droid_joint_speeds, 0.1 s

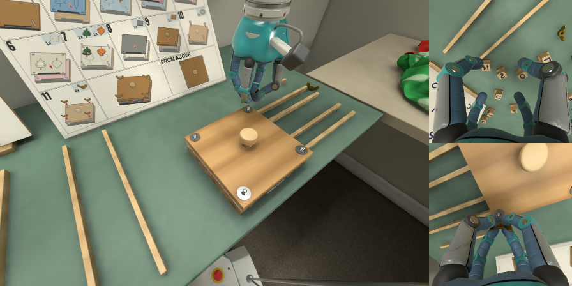R joints 63 51 -74 113 -107 82 -145, 392 -189 882, 0 0 -100, 76 65 0, 10, tips 0 -11 122, 11 0 123, 0 12 123, -12 0 123. L joints 58 90 -75 138 -101 71 -96, 294 343 930, 0 0 -100, -94 -35 0, 70, tips 0 42 123, 41 0 123, 0 -41 123, -41 0 123. Torso joints 486. Base. Head -20 50. Camera 149 -26 1075, 60 -22 -77, -34 -94 0

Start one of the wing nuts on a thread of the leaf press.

[-0.08, 0.01, -0.04, -0.04, -0.08, -0.08, -0.05, 1.00, 0.000, 0.000, 0.000, 0.000, 0.000, 0.000, 0.000, 0.000, 0.000, 0.000, 0.000, 0.000, 0.00, 0.00, 0.00, 0.00, 0.00, 0.00, 0.00, 0.45, 0.000, 0.000, 0.000, 0.000, 0.000, 0.000, 0.000, 0.000, 0.000, 0.000, 0.000, 0.000, 0.000, 0.000, 0.000, 0.00, 0.00, 0.00]
